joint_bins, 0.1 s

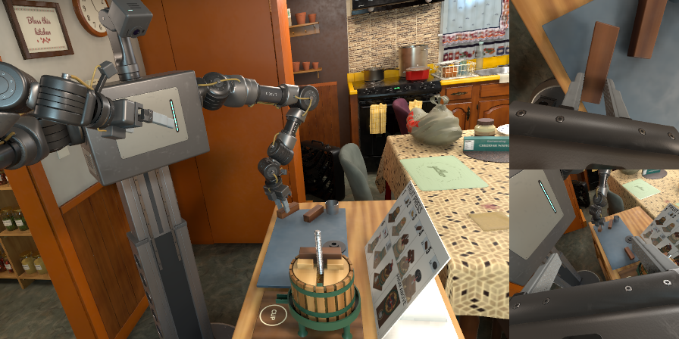R joints 84 40 -49 120 -61 46 -103, 367 -79 1398, -42 78 -46, 86 50 7, 110. L joints 35 77 -120 125 -15 -59 23, 96 479 859, -2 25 -97, 100 9 1, 31. Torso joints 912. Base. Camera 1137 -316 1546, -78 51 -35, 58 80 -14

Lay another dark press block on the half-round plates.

128 128 128 128 128 128 128 255 137 123 132 134 108 130 139 0 128 128 128 128
